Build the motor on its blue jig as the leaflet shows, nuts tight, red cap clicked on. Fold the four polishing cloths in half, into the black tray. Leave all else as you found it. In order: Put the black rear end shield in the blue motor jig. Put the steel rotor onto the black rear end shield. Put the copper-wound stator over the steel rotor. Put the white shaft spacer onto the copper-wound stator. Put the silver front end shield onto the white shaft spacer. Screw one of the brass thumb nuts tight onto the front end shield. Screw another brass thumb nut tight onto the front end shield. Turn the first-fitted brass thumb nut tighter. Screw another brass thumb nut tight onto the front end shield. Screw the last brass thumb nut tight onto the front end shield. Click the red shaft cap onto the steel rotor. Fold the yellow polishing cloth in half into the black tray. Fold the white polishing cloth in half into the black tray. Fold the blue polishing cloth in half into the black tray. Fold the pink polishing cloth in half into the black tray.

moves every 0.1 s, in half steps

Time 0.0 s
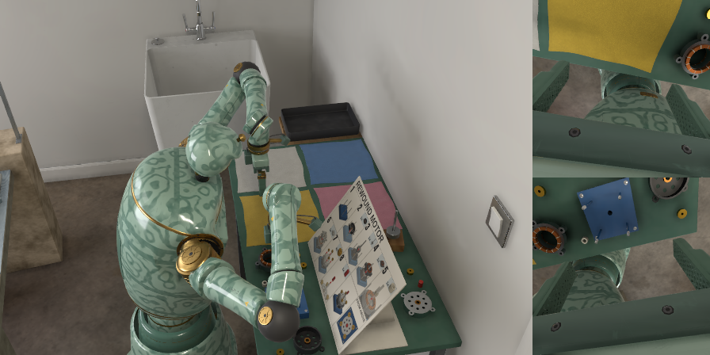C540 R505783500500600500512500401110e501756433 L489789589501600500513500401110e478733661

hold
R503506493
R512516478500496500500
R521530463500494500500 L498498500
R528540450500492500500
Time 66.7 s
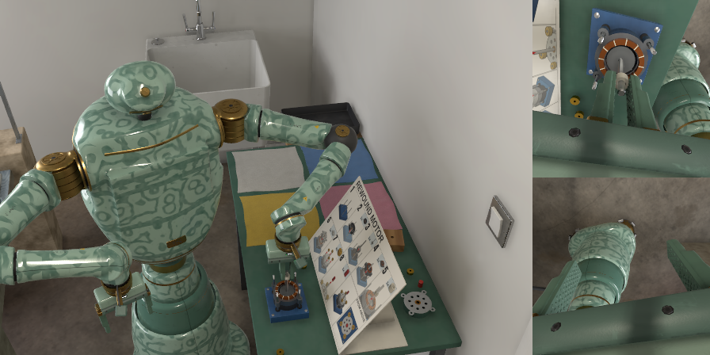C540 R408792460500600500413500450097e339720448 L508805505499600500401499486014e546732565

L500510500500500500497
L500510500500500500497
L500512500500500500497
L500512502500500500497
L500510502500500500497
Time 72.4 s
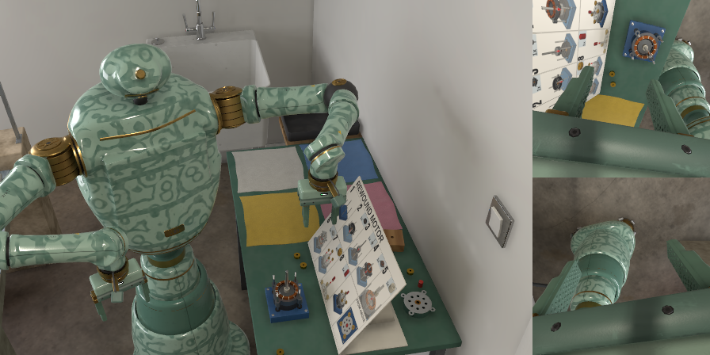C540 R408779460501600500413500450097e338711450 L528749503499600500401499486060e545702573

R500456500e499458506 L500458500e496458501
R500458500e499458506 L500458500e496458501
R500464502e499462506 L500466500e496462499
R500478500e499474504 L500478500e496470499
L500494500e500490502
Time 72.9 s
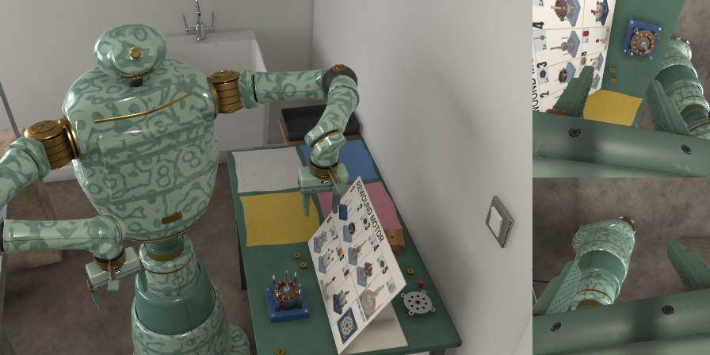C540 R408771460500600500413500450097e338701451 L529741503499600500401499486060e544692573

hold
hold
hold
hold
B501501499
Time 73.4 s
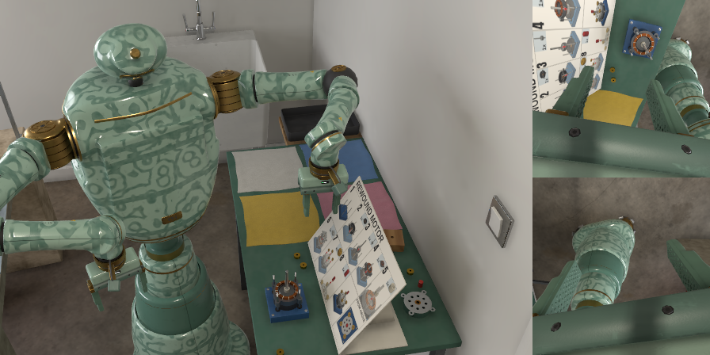C540 R408771460500600500413500450097e338701451 L529741502499600500401499486060e544692573

B504504496
B509508492
B514512488
B518515484
B522518480
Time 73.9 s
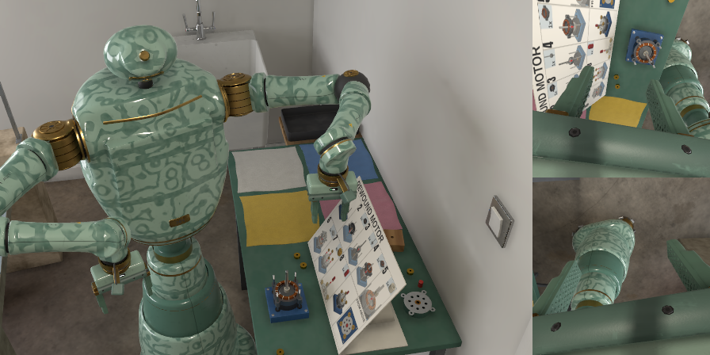C540 R412771457500600500411500454097e341701451 L534741494499600500400499490060e551692566

B525521477
B527522476
B527522476
B526522477
B524521478
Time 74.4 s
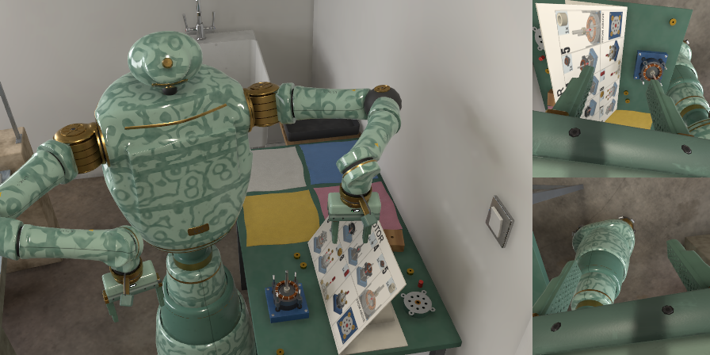C540 R420771450500600500407500462097e348701451 L545742477499600500400499499060e567692547

B522519480
B519516483
B515513486
B510508491
B505504496
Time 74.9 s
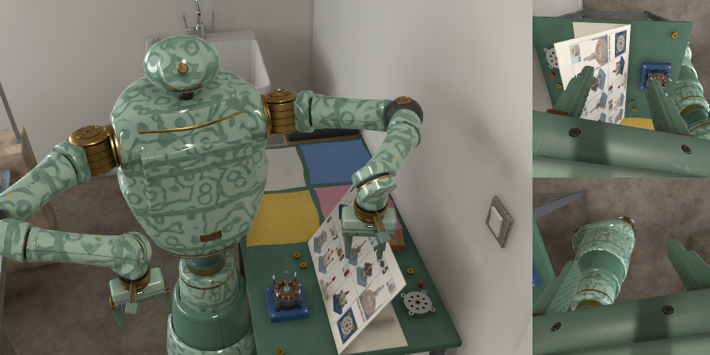C540 R424771446500600500406500467097e353701450 L550742466499600500400499504060e577692533

hold
hold
hold
hold
L516506513500498500506
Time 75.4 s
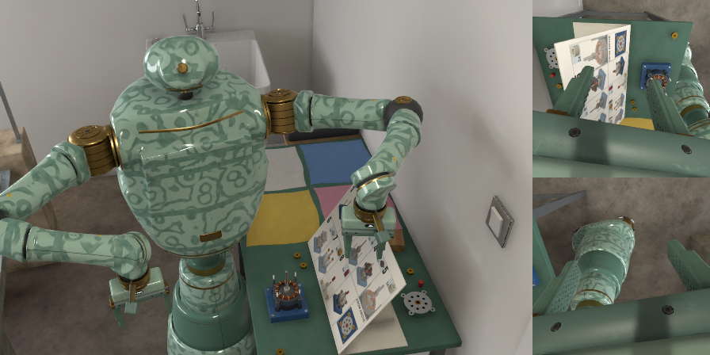C540 R424771446500600500406500467097e353701450 L550742466499600500400499504060e578692533

L533512531500494500512
L552520548500492500500
L565524557500490500506
L568526560500488500500
L568526560500488498506
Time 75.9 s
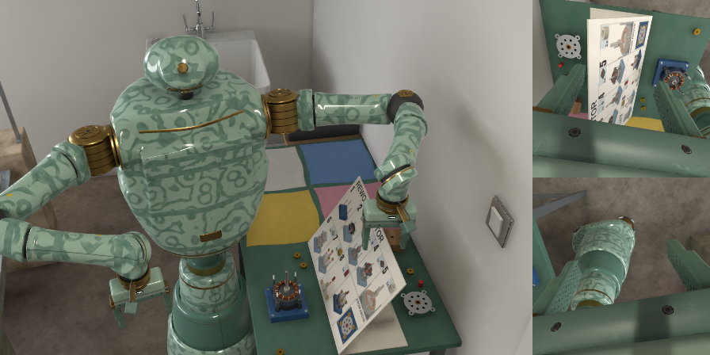C540 R424771446500600500406500467097e353701450 L566748480499600499400499495084e582697548

L570526560500490498500
L571528558500490498506
L573530554500490500500
L574532552500492500506
L574532548500492498500
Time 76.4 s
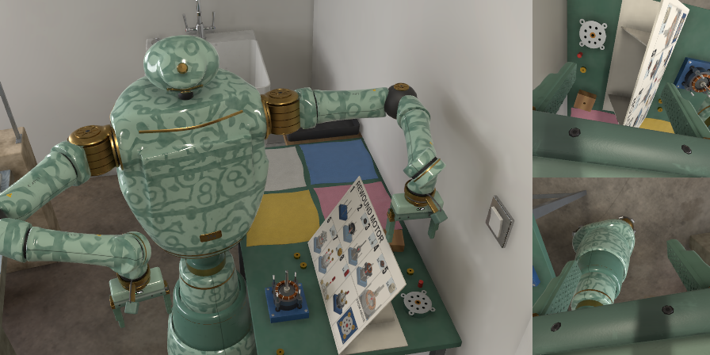C540 R424771446500600500406500467097e353701450 L586756495499600499401499487096e583702566

L571536546500492498500
L558550537500494500500
L545564529500496500500
L531576520
L522588514500498498500
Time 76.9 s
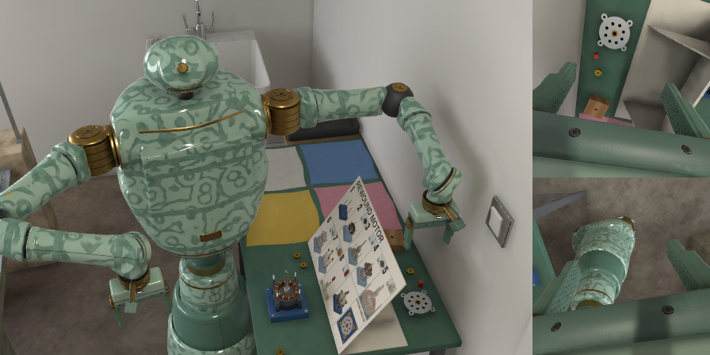C540 R424771446500600500406500467097e353701450 L599773503499600500402499482096e582705572

L515592509
L509594506500498500500
L504592503
L500594500
L500594500e503518460
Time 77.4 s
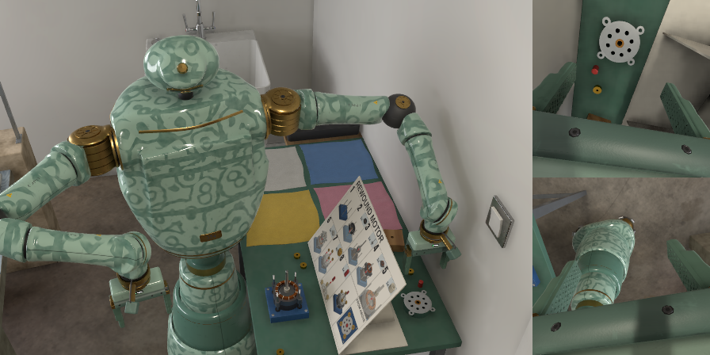C540 R424771446500600500406500467097e353701450 L601799504499600501402499481096e582709566

L500590500
L500570498
L500552502
L500524502
L500506500
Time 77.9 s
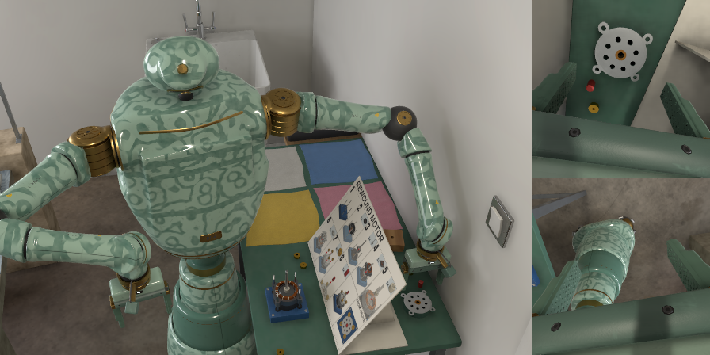C540 R424771446500600500406500467097e353701450 L601813504500600500402500481096e582714558

hold
hold
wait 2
L498510500
L500524500
L502536498
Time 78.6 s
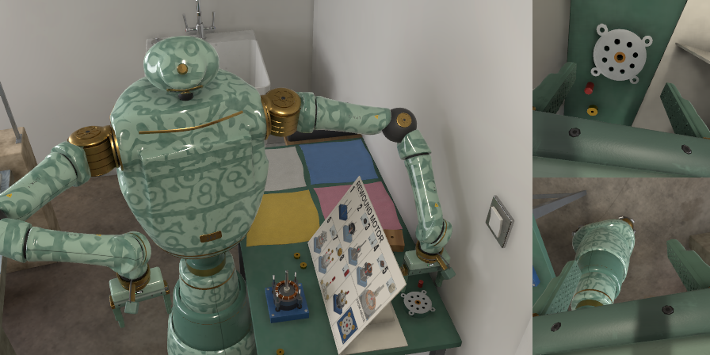C540 R424771446500600500406500467097e353701450 L601815504500600500402500482096e582715557

L503544496498500500497
L500548498
L502548500
L502548500
L500546500
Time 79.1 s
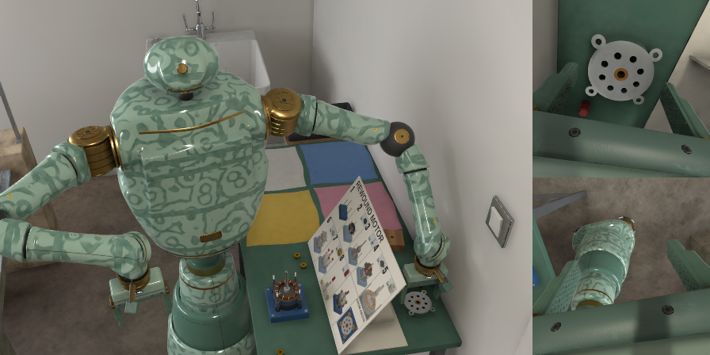C540 R424771446500600500406500467097e353701450 L602828503500600499402499482093e580722550

L500536500
L500524500
L500512500
L500504500
hold
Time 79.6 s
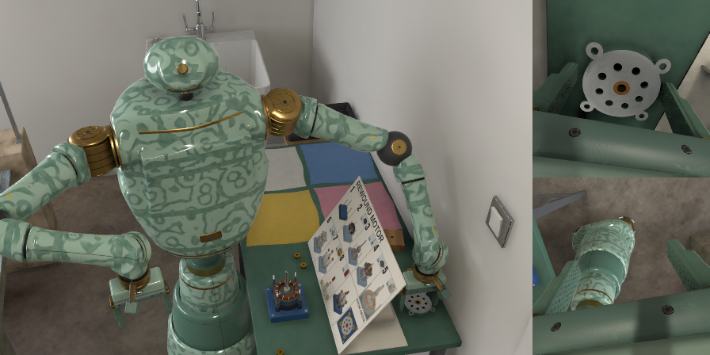C540 R424771446500600500406500467097e353701450 L602834503500600499402500482093e579727547

hold
L498498500500500500460
L500498500500500500460
L500498502500502500460
L500498502500502500490
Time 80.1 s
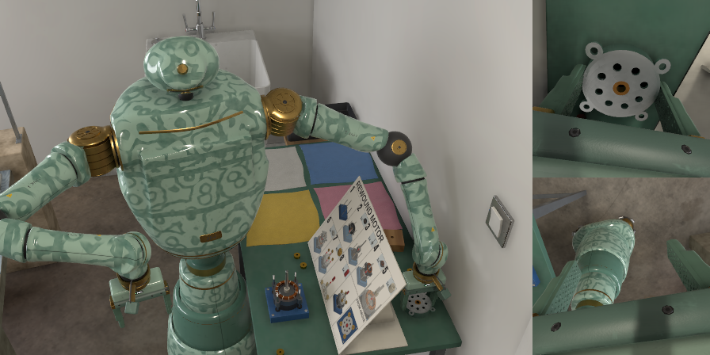C540 R424771446500600500406500467097e353701450 L602834503500600499402500482075e579727547

L500498500500500500490
L500500500500498500490
hold
hold
hold
hold
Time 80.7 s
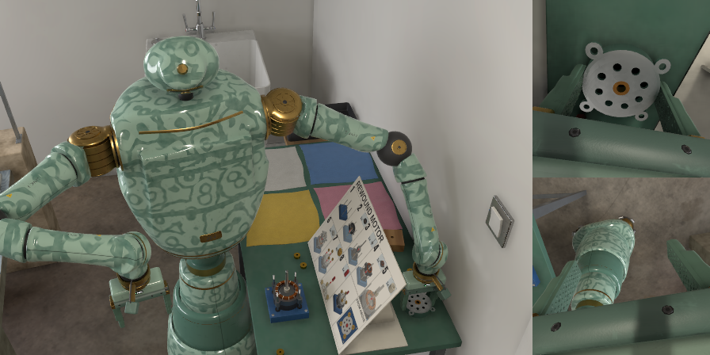C540 R424771446500600500406500467097e353701450 L602834503500600500402500482075e579727547

L498478500
L496452501
L496428501
L494412501
L494404499e510448543
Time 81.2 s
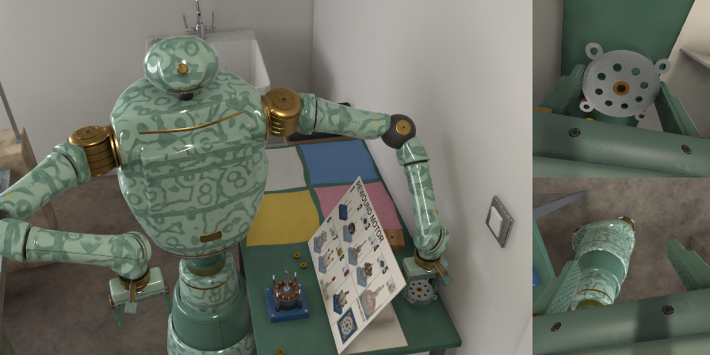C540 R424771446500600500406500467097e353701450 L601818503500600499402500482075e582718555

L494404499
L492406501
L493406503
L493406503
L493404503
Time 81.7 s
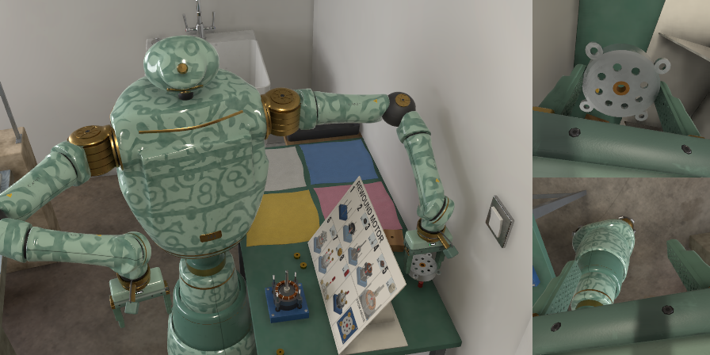C540 R424771446500600500406500467097e353701450 L599793503500600499402500482075e582708567

L494404501
L492406501502502500500
L490406500
L486408501
L469416500
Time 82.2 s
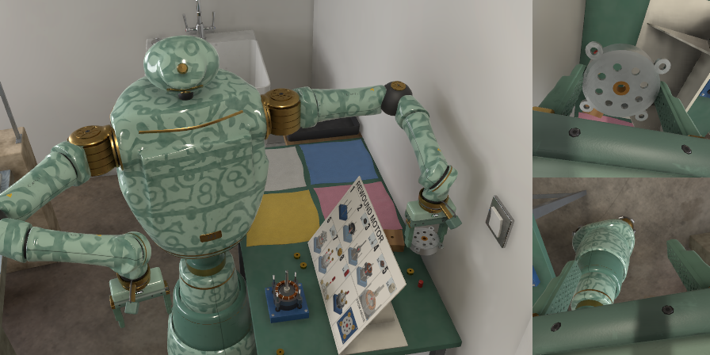C540 R424771446500600500406500467097e353701450 L596768504500600499402500482075e581705574

L451426499
L435440498
L423454498
L414474500
L408492501502502502500
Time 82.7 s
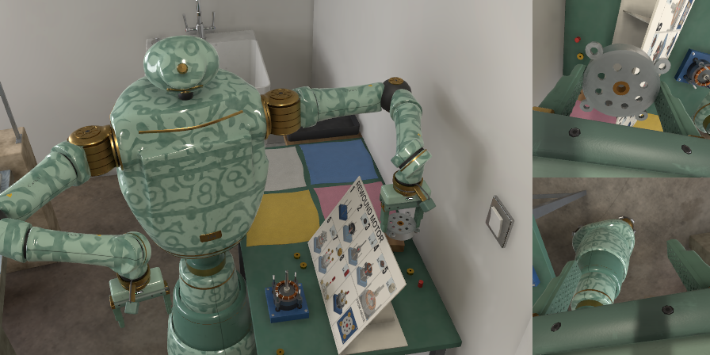C540 R424771446500600500406500467097e353701450 L577756504501600499402501482075e581703576

L406504503502504502500
L406512503500504502500
L408522503
L410532504
L416544503e507502461
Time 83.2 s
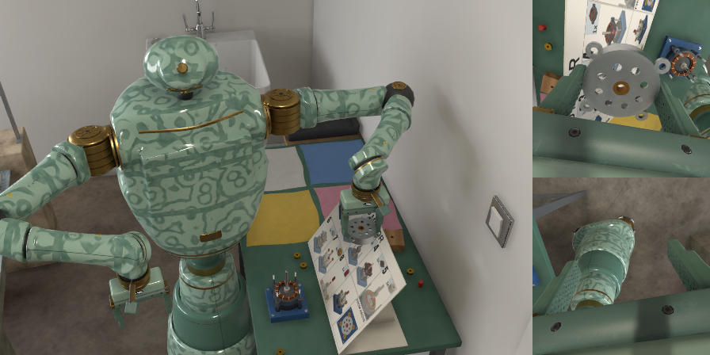C540 R424771446500600500406500467097e353701450 L553762504501600499401501484075e582704571

L420550503e506498454
L422552504e504504448
L422552504
L420552503
L422552504
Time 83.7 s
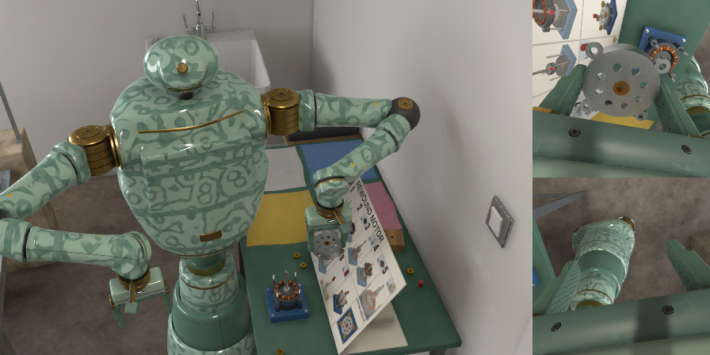C540 R424771446500600500406500467097e353701450 L532776504501600499401501484075e583706556

L422552504
L422554504502502502500
L422552504
L424548504
L438538505
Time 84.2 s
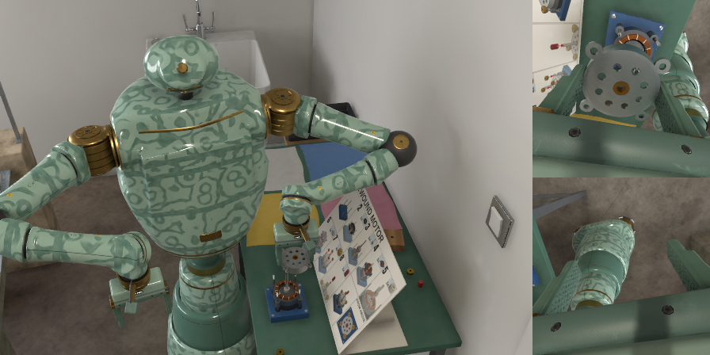C540 R424771446500600500406500467097e353700450 L512791505500600500401500485075e577716533

L458526504
L479512502
hold
hold
hold
L500502500
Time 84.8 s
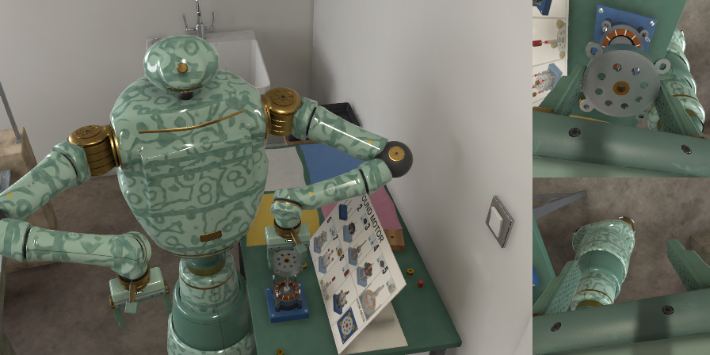C540 R424771446500600500406500467097e353701450 L508793505500600500401500485075e574720527

L500506498
L500510498500498500500
L500514498
L500516498
L500514500
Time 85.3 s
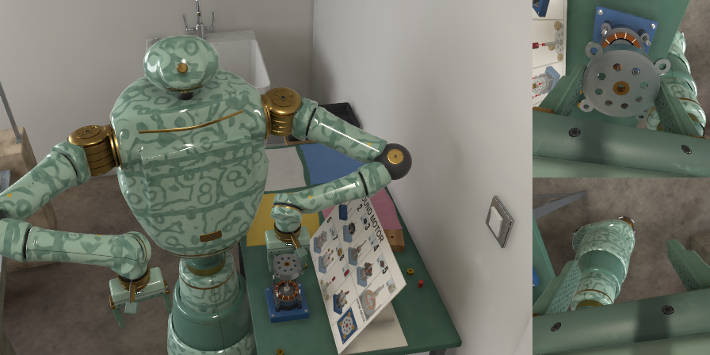C540 R424771446500600500406500467097e353701450 L508796505500600500401500484075e574722527

L500510500
L500508500
hold
hold
hold
L500500502
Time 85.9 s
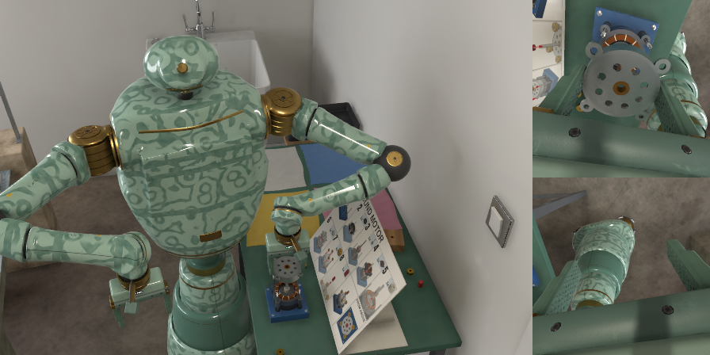C540 R424771446500600500406500467097e353701450 L508798505500600500401500484075e574723527

L500502502
L500504502
L500506502
L500506502
L500508500
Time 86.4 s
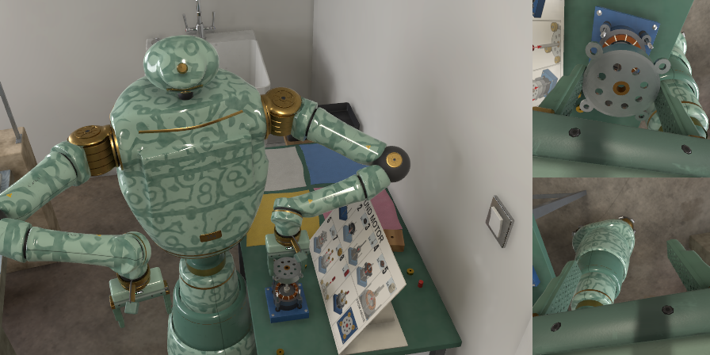C540 R424771446500600500406500467097e353701450 L508800505500600500401500484075e573724527

L500508500
L500508500
L500506500
L500506502
L500508502
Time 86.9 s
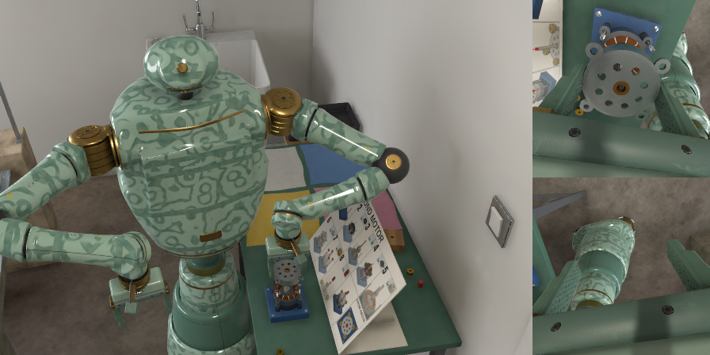C540 R424771446500600500406500467097e353701450 L508802505500600500401500484075e573725528

L498508500
L498508500
L500508500
L500506500
L500504500
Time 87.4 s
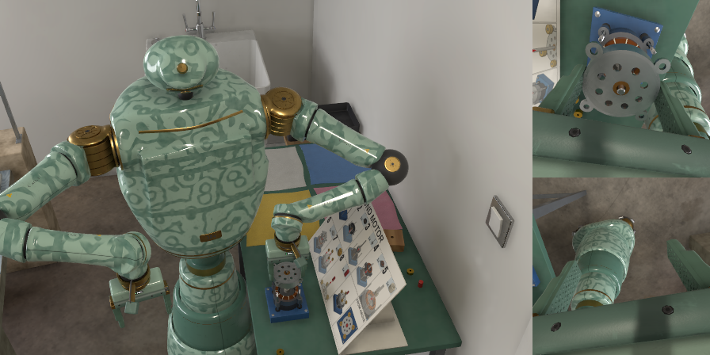C540 R424771446500600500406500467097e353701450 L508805505500600500401500484075e573727528

L500502502
hold
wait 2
L500500500
L500502500
L500506500
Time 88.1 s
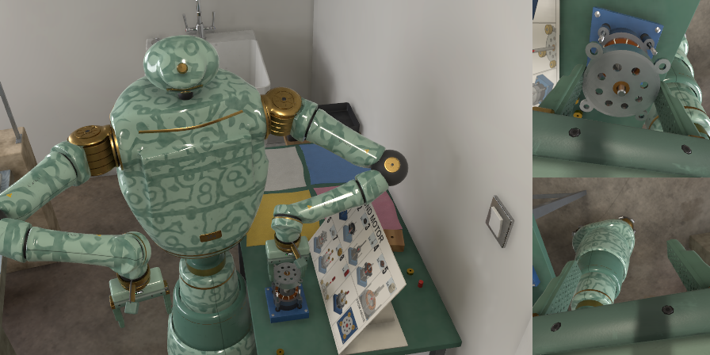C540 R424771446500600500406500467097e353701450 L508805505500600500401500484075e573727528

L500508502
L500510502
L498510500
L498510500
L500510500
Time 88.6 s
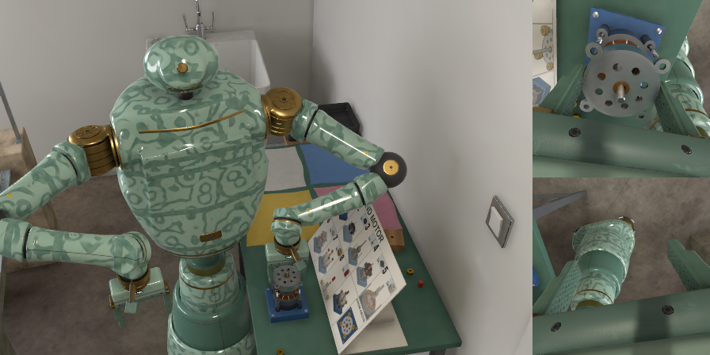C540 R424771446500600500406500467097e353701450 L508808505500600500401500484075e572729528

L500510500
L500510502
L500510502
L500510500
L500510500
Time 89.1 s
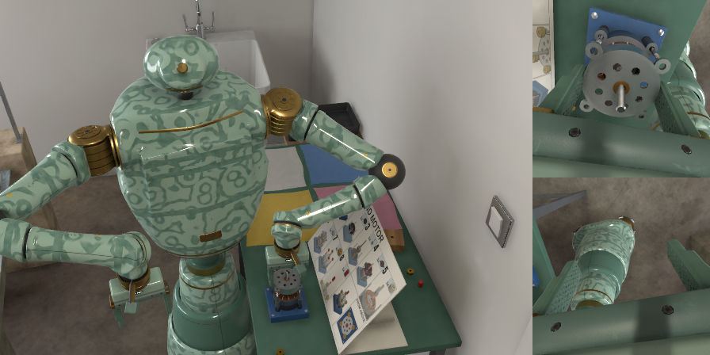C540 R424771446500600500406500467097e353701450 L508811505500600500401500484075e571731528

L500510502
L500510502
L500510500
L500510500
L500510500
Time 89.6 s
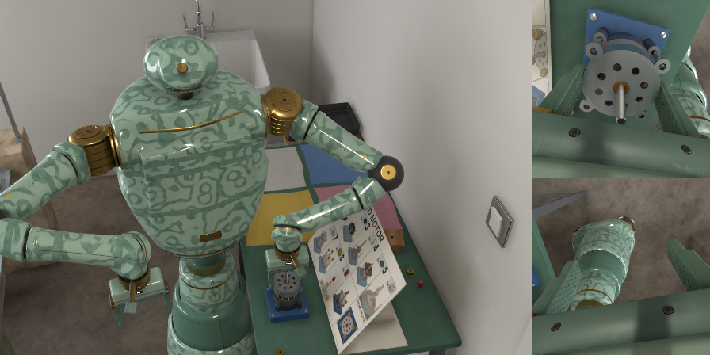C540 R424771446500600500406500467097e353701450 L508814505500600500401500484075e571732528

L500510500
L500510502
L498510502
L498510500
L500510500
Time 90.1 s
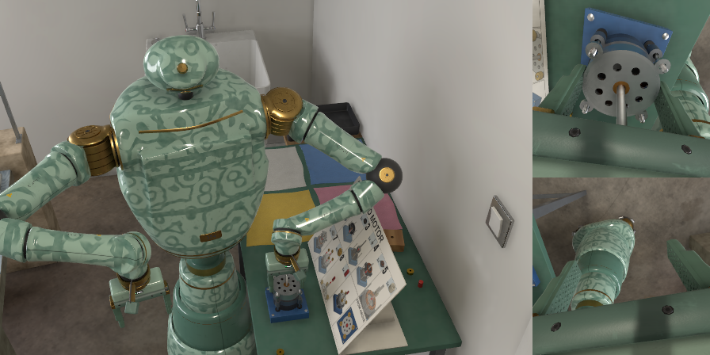C540 R424771446500600500406500467097e353701450 L508818505500600500401500484075e570734528

L500510500
L500508502
L500498500
hold
hold
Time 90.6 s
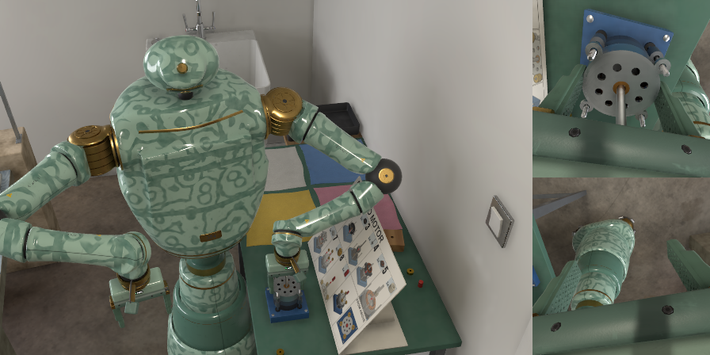C540 R424771446500600500406500467097e353701450 L508819505500600500401500484075e570735528

L500500502
hold
hold
L500498500500500500516
L500500502
hold
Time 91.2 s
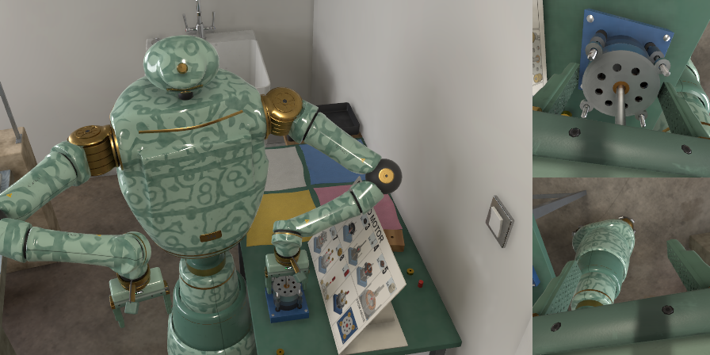C540 R424771446500600500406500467097e353701450 L508819505500600500401500484091e570735528

hold
hold
hold
L500484502
L499466504
L501454508
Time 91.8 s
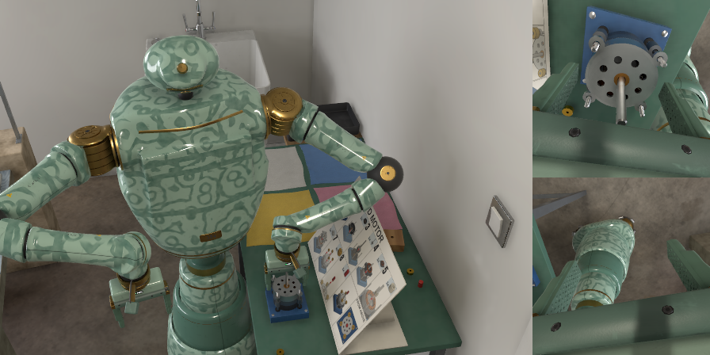C540 R424771446500600500406500467097e353701450 L508814506500600500401500484091e571733529

L501450514
L506464532
L509484549
L513498561
L515504564500502500500
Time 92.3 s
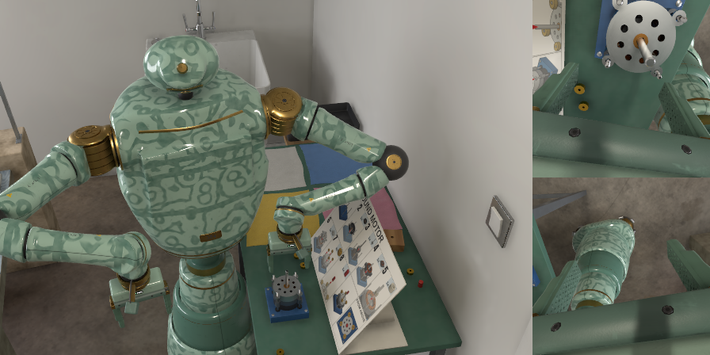C540 R424771446500600500406500467097e353701450 L510808517500600500401500484091e575730536

L517510560500506500500
L522518557500510500486
L525524553500514500500
L527528554500518500487
L527530552500518500500
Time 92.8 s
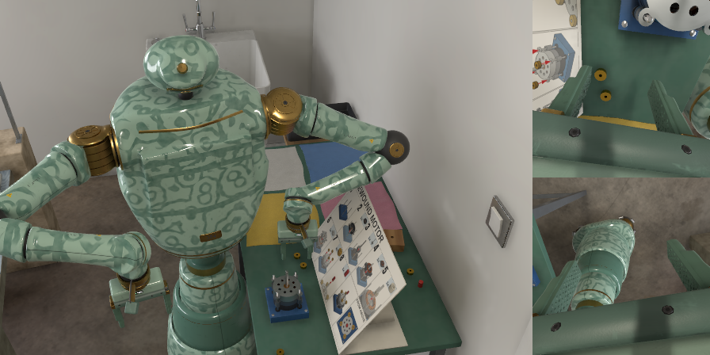C540 R424771446500600500406500467097e353701450 L517814532500600500400500497064e578729551

L528534548500516500487
L523542539500512500500
L516548532500506500486
L510542520500502500500
L506530511
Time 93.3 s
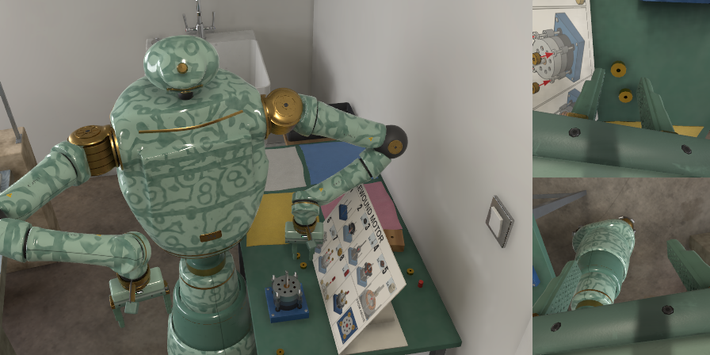C540 R424771446500600500406500467097e353701450 L522825540500600500400500505037e579729559

L503516505
L502504502
hold
hold
L500506502500496500496
L500512502500490500493
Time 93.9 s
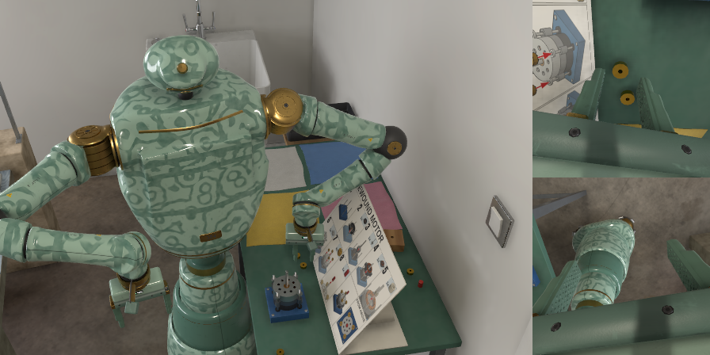C540 R424771446500600500406500467097e353701450 L522827541500600500400500503036e578730559

L500518502500484500500
L500524502500482500500
L500526502500488500500
L500526502500494502500
L500520502
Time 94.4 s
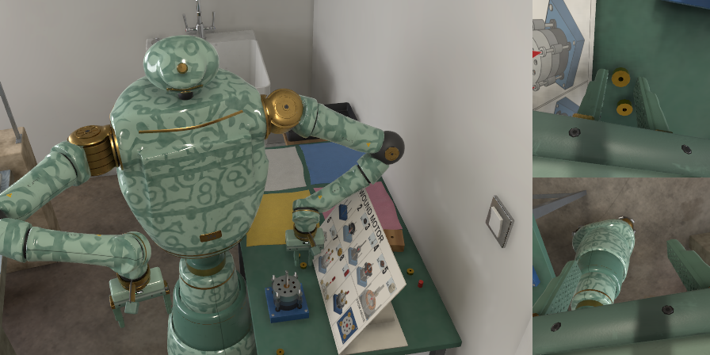C540 R424771446500600500406500467097e353701450 L522833541500600500400500492030e577734558

L500514500500498500500
hold
hold
hold
L500500502500500500494
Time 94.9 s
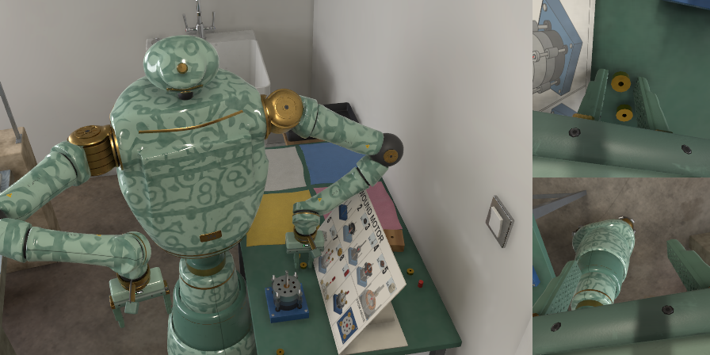C540 R424771446500600500406500467097e353701450 L522835541500600500400499491030e576735557

hold
hold
hold
L500498500500500500494
hold
L500500500500500500494
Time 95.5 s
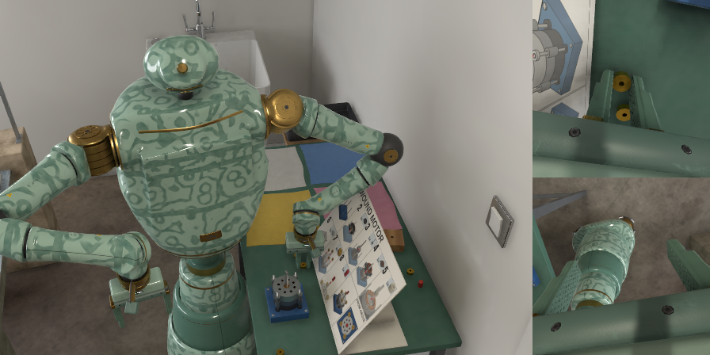C540 R424771446500600500406500467097e353701450 L522835541499600500400499491019e576735558

hold
hold
hold
L500486500
L499470496
L498454491
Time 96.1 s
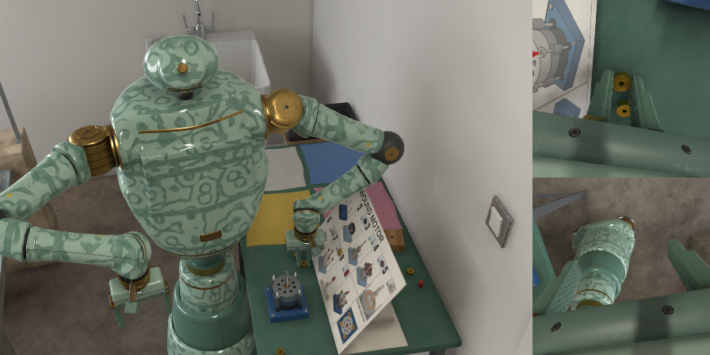C540 R424771446500600500406500467097e353701450 L522832541499600500400499491019e577733558

L496446487
L495446481
L493450472
L490454466
L489454463
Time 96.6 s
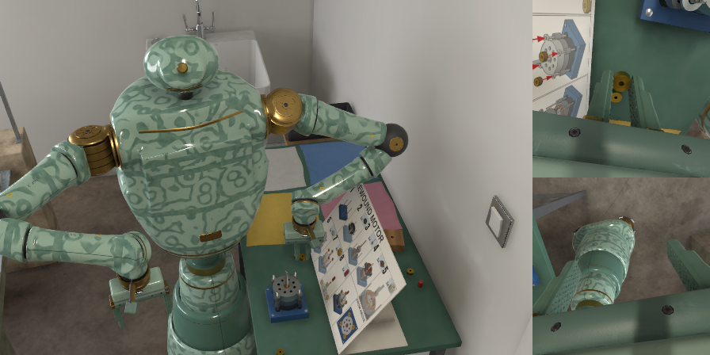C540 R424771446500600500406500467097e353701450 L520819535499600500400499491019e579728559

L487456461
L487458459
L488464457
L488470453500502500500
L487478449
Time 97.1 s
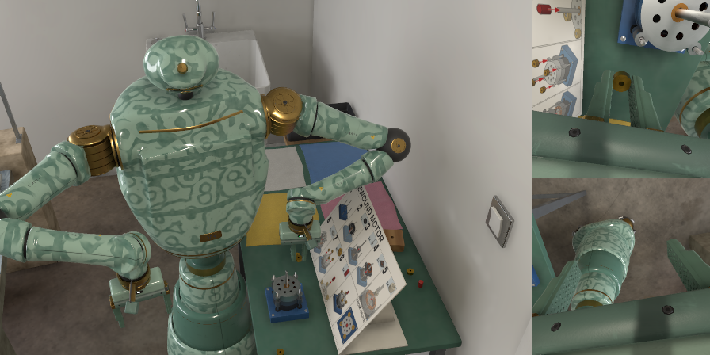C540 R424771446500600500406500467097e353701450 L517808523499600500400499491019e579727550

L487484449
L489492459
L493500474
L496502487
hold
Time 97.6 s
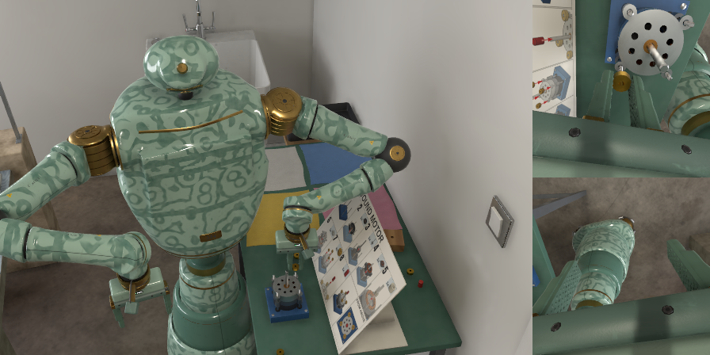C540 R424771446500600500406500467097e353701450 L514806514499600500400499491019e577728542

hold
hold
L500502502
hold
L502504500
L502506500500500498500
